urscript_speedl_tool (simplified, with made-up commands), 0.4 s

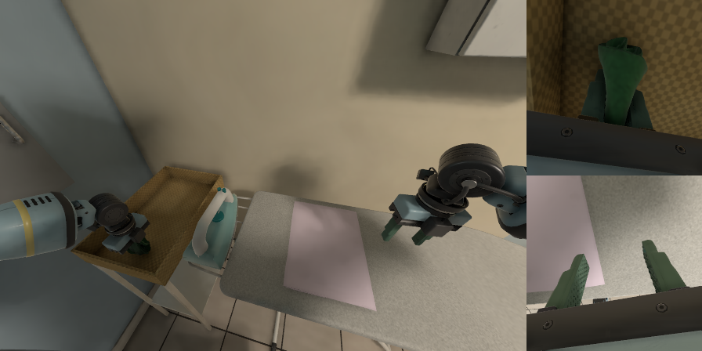R 337 388 228, -1 100 0, 99 1 -14, 60. L -419 581 300, -1 100 -1, 24 1 97, 17. Base. Head 2 40. Camera 1391, 0 65 76, 100 0 0

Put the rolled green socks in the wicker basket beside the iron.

right: speedl(in_tool([0.000, 0.000, 0.000, 0.00, 0.00, 0.00]), a=5)
right: rq_move(115)
left: speedl(in_tool([-0.001, -0.012, 0.046, 0.00, 0.00, 0.00]), a=5)
left: rq_move(222)
set_base([0.000, 0.000, 0.000])
set_head([0.00, 0.00])
